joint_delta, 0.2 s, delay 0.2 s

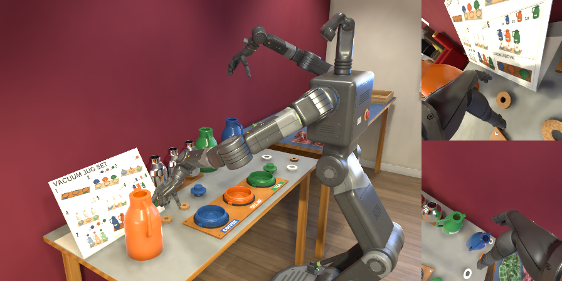R joints 103 35 -71 82 -110 91 -137, 575 -188 522, 0 0 -100, 100 0 0, 96, tips 15 -12 123, 21 106 124, 4 106 125, -13 107 122, -28 104 102. L joints 52 53 -74 72 33 -67 95, 519 479 69, 0 0 -100, -50 -87 0, 96, tips 15 12 123, 24 -106 124, 7 -106 125, -10 -41 66, -21 -39 60. Torso joints 367. Base. Camera -417 1425 811, 56 -76 -33, -81 -59 -2

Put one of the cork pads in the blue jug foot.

L487480499467490523504480t500484501i500517501m500512500r500500500l500500500 B500500500
